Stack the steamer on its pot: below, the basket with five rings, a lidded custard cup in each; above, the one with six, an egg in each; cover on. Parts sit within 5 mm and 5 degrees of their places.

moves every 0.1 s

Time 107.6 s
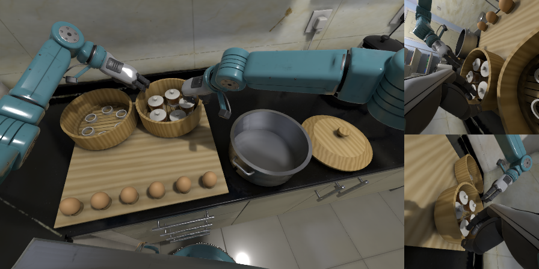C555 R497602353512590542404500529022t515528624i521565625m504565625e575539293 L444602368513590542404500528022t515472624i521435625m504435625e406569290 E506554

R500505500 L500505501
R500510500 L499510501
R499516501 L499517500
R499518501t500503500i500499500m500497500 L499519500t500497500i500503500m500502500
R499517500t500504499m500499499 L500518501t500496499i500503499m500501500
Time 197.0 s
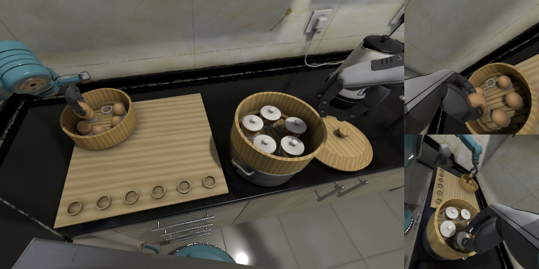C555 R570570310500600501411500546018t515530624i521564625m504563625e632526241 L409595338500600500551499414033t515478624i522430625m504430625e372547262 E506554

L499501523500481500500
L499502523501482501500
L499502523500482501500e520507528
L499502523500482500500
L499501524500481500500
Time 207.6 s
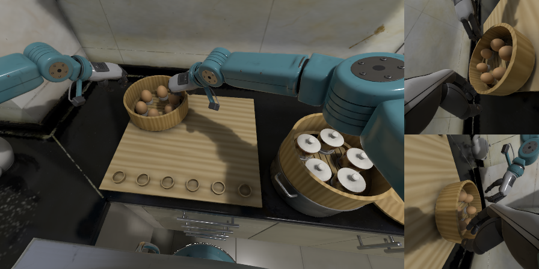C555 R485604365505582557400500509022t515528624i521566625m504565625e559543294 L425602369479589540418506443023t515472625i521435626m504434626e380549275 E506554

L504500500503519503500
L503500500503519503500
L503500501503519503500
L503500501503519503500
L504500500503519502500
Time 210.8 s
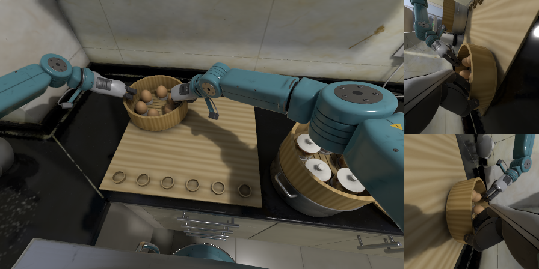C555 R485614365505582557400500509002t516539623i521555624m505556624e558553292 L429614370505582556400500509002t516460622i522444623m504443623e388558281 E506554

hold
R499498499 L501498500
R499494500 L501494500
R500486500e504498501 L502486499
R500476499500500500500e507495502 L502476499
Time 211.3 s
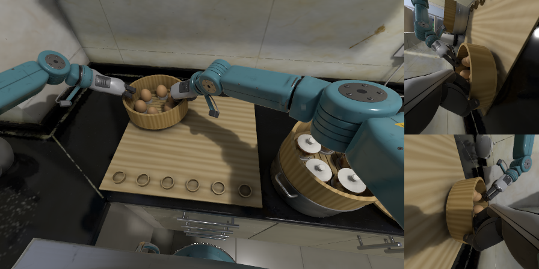C555 R485610365505583556400500509002t517539623i523555624m504556624e559553292 L430611370505583556400500509002t517460622i522444623m505443623e387557280 E506554

R504472496 L506473497
R512474492500501500500 L513476493
R521478487 L522479488500501500500
R528479482500501500500 L530479484500502500500
R533479478500502500500 L535480482500502500500
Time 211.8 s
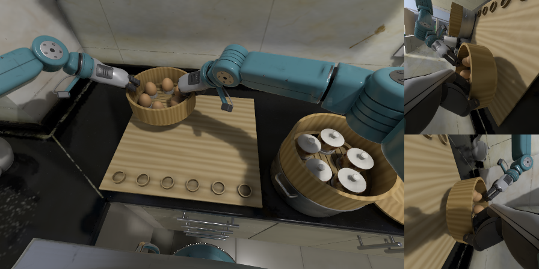C555 R495599359506583556401501511002t517539623i523555624m504556624e572547292 L439599365506583556401500510002t517460622i522444623m505443623e384552279 E506554

R534479477500502501500 L536480481500502500500
R535479477500502501500 L536480481500503500500e500489503
R535479477500502500500 L537480481
R535478477500502500500 L537480481500502500500
R535479477500502500500e537485482 L537481481500503500500
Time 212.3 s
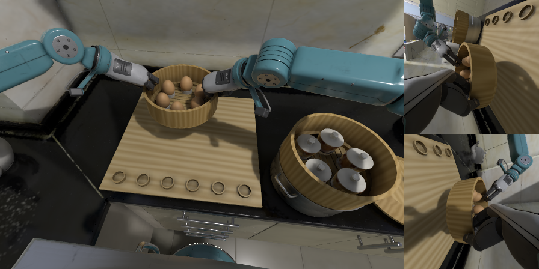C555 R513590347508583556401500515002t517539623i523555624m504556624e594542286 L458590355507583556401499514002t517460622i522444623m505443623e384548280 E506554

R535478477500502500500 L536480481
R534479477500502500500 L536480481500502499500
R534479477500502500500 L536480481500502499500
R535479477 L536480481500503500500
R535478477500502500500 L537480480
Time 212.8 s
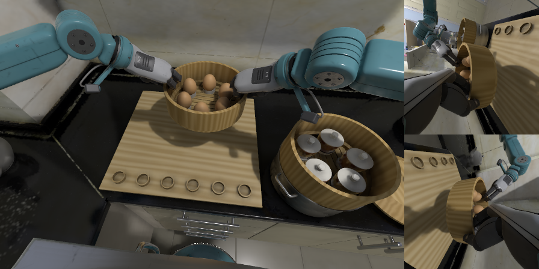C555 R531580336510582556402500518002t517539623i523555624m504556624e612536274 L476580346510583556402500518002t517460622i522444623m505443623e389545286 E506554

R535479477 L537480480500502500500e517491516
R535479477500502500500 L536480481500502500500e518489516
R535479477500502500500 L536481481500503500500e519490516
R535480477500502500500m500492495 L537482481e523491517
R536482476500502500500 L538483480500502500500
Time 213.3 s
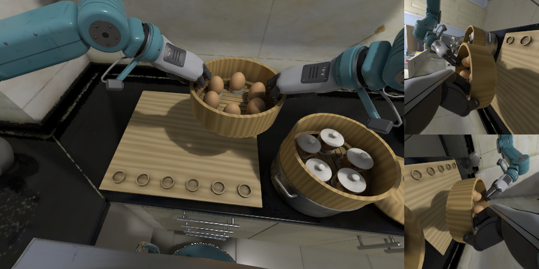C555 R550570324512582555402500522002t517539623i523555624m504556624e626532256 L495571336511583555402499521002t517460622i522444623m505443623e398540294 E506554

R536483476500502500500 L538484480500502500500
R536486475500502500500 L538487480500503499500
R537488476500502500500 L539489480500503499500
R538490475500502500500 L540491479500503500500
R538492475500502500500 L540492479
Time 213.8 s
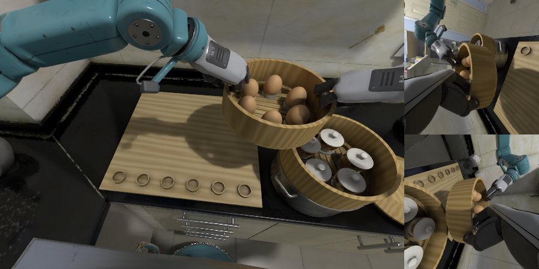C555 R569565312514582555403500525002t517539623i523555624m504556624e634532233 L515565326514583555403500525002t517460622i522444623m505443623e414537302 E506554

R538493475500502500500 L540494479500502500500
R537495475500502500500 L540496480500503500500e537493509
R538497475500502500500 L540498480e538493507
R538498475500503500500 L540498479500502500500e539494505
R538498475e493510457 L540499479500503499500e540497503
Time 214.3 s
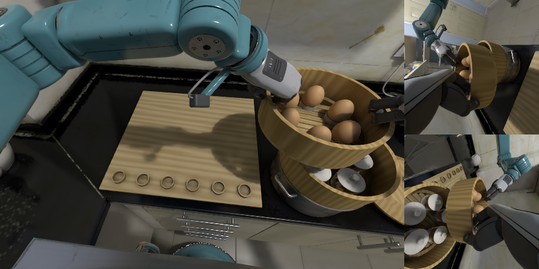C555 R589564299517582554404500529002t517539623i523555624m504556624e635535208 L536564315516583554404499529002t517460622i522444623m505443623e434534307 E506554

R537497475500502500500 L540499480
R537497475500502500500 L539499480500502500500
R533499478500502500500 L535499482500502500500
R526501482500502500500 L528501485500502500500
R516504488 L518505491
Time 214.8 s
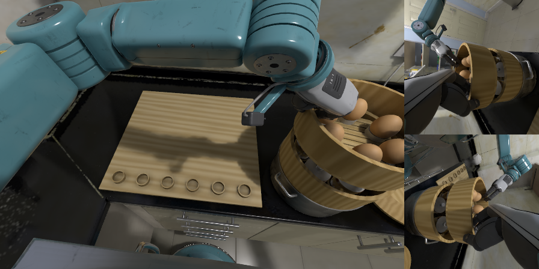C555 R606564289518582553405500532002t517538623i523555624m504556624e630539191 L553564306517583553405500532002t517460622i522444623m505443623e452533306 E506554

R508507494 L509508495
R502506498 L503507498
hold
hold
R499499500
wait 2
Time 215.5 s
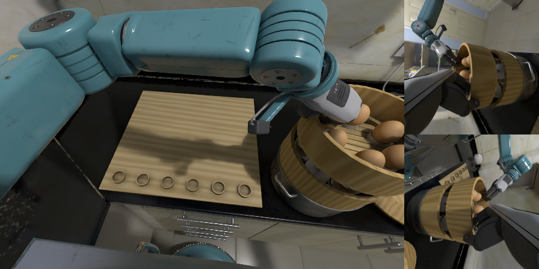C555 R607566288519583553405500532002t517539623i523555624m504556624e629539188 L555567305518583553405500532002t517460622i522444623m505443623e455534306 E506554

R498502499502500500500 L500502501502501499500
R498505499503501500500 L499505501503501499500
R498509499 L499509500503501499500
R498512499502500500500 L499512500
R498512499e498505496 L499513501
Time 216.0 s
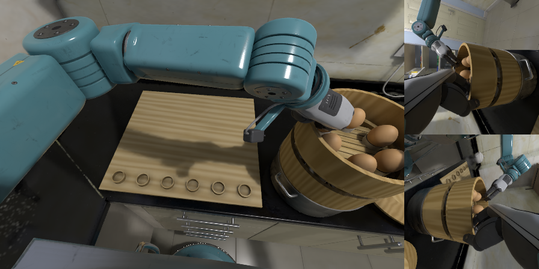C555 R607571287519581556406499533002t517539623i523555624m504556624e628540186 L555571306519581556406500533002t517460622i522444623m505443623e454537306 E506554

R498510500 L500511501
R499508500 L500509500
R499507500500500500500 L500507500
Rt501527487m501492496
hold
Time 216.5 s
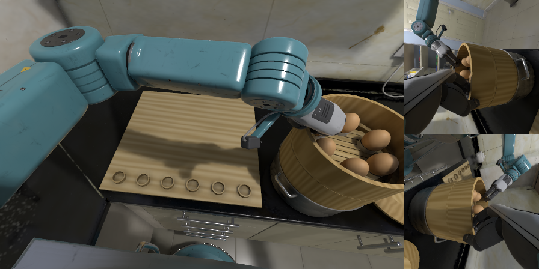C555 R607575288519581556406500533002t517539623i523555624m504556624e628541185 L555575306520581556406500533002t517460622i522444623m505443623e454540306 E506554

hold
Rt500520491i498488495m500494497 Lt501482492i498512495m500505498
Rt500507497i499496498m500498499 Lt500494498i499504499m500502500
Rt500499500i500501500m500501500 Lt500501500i500499500m500499500
Rt500499500m500501500 Lt500501500i501499500m500499500
Rt500499500i501502500m500502500 Lt500501500i501498500m500498500
Rt500499500i500503500m500503500 Lt500501500i501498500m500497500
Rt500498500i500503500m500503500 Li500498500m500498500
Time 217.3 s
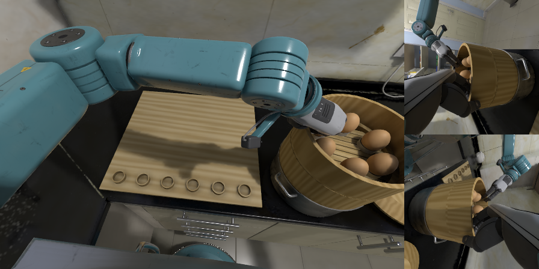C555 R607575288519581556406500533008t517535623i523557624m505558624e628541185 L555575306520581556406500533007t517463623i523441624m505441624e454540306 E506554

Ri500501500 Lt500501500i500499500
Li500501500
Rt500499500i500500501m500501500 Lt500503500i500501500m500499500
Rt499498501i499503501m500502501 Lt499504501i499498501m500498501
Rt499497501i499504501m500503501 Lt499505501i499497501m499497501
Li499497501
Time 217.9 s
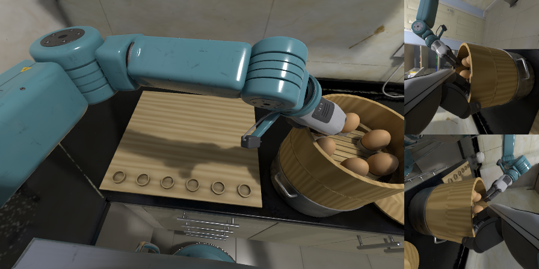C555 R607575288519581556406499533015t516532624i522561625m505562624e628541185 L555575306520581556406500533014t516467623i522439625m505438625e454540306 E506554

Li499497501
Rt499499500i499501500 Lm500499501 E492499
E470495
Lt499501501m500499500 E438490
Rt500499500 E405484
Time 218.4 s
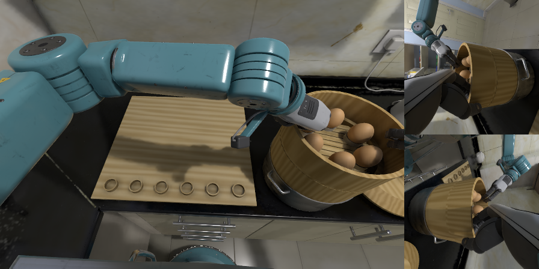C554 R600575298513581558403499523018t515531624i521563625m505563625e631541199 L546575311513581558403500523018t516470624i521437626m504436625e445540300 E500553

E380480
E368478
E372479
E391482
E423488
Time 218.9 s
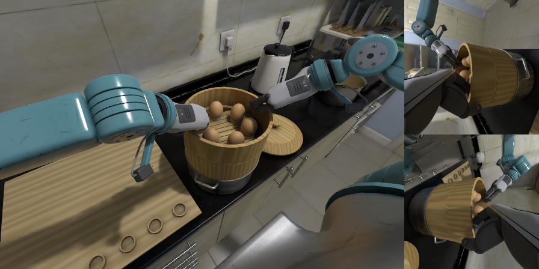C548 R535578342475581554409499459019t515530624i521563625m505563625e621544283 L484578320476581554409500459019t515470625i521437626m504436625e412543250 E463547

hold
hold
hold
hold
hold
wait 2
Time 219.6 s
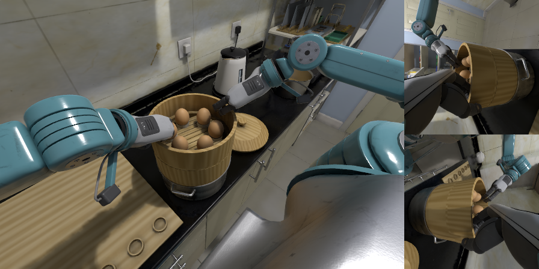C546 R517578346468581550416499446019t515530624i521563625m505563625e611545300 L471578316468581550416500446019t515470625i521437626m504436625e409543236 E454546

R500496500 L500495500
R500490500 L500488500
R500480500 L500476500
R500471500 L499467499
R500465500 L495466494499499500500
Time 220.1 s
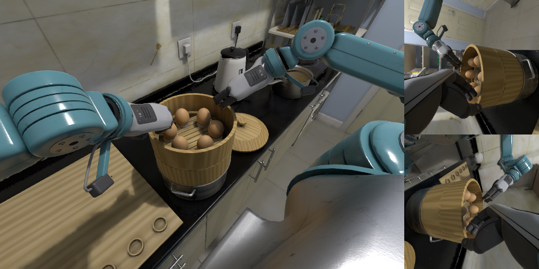C546 R517571346468581550416499446019t515530624i521563625m505563625e610544301 L470570316468581550416500446019t515470625i521437626m504436625e409538236 E454546

R501464501t500496500i500504500m500504500 L489471489498498498500
R503471504499501500500t500491500i500510500m500510500 L480482479497495496500e482490482
R505483508497503499500t500487500i500514500m500514500 L472494471495493494500e475496474
R508499513493505497500 L466502464494491493500
R511512518490507496500 L464504462493491492500
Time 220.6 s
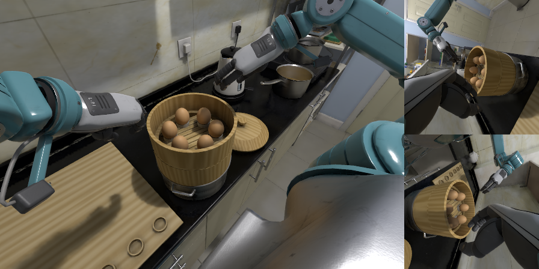C546 R519558348470582548414499448040t515520624i521575625m505575625e608542305 L461561306470585543420502440019t515470625i521436626m504436625e399534226 E454546

R514523522488509496500 L463505461493491492500
R515529524487510495500 L463506461493491492500
R516531525487510495500 L463506460493491492500
R516532526487510495500 L462506460493491493500
R517532526488510495500 L462506461493491493500e485504448
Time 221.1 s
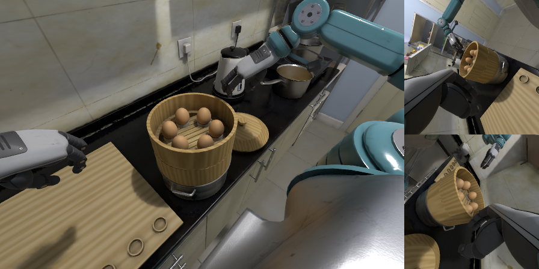C546 R528574361484594530406496465047t515516624i521578625m505578625e606540309 L441565282477594527433505426019t515470625i521436626m504436625e387539202 E454546

R517532526488510495500 L462505461493490492500
R517532526487510495500 L463505461493490492500
R516532525487510495500 L463506460492491492500
R516532525488510495500 L462506461492491492500
R515533523489509496500 L462505461493491493500
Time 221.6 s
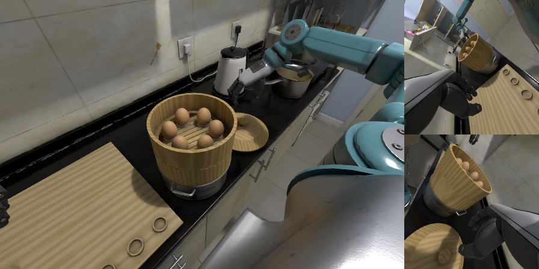C546 R537591373496600509402498483047t515516624i521578625m505578625e599540317 L422568261488599512447504415019t515470625i521436626m504436625e384541174 E454546

R511533518491507497500 L463505461493491493500
R507533511495504498500 L464505462493491493500
R504531505 L469506468494492493500
R501529501 L476507475496494495500e509498474
R500523500 L485509485497497497500e506497483
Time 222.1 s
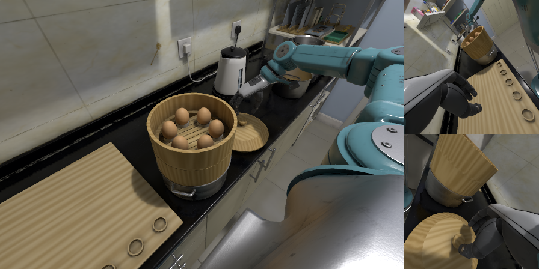C546 R541607378499600500401499490047t515516624i521578625m505578625e593541323 L405571243499600501460501408019t515470625i521436626m504436625e389542153 E454546

R500515500 L493510493
R500506501 L498507498
R500502500
hold
hold
hold
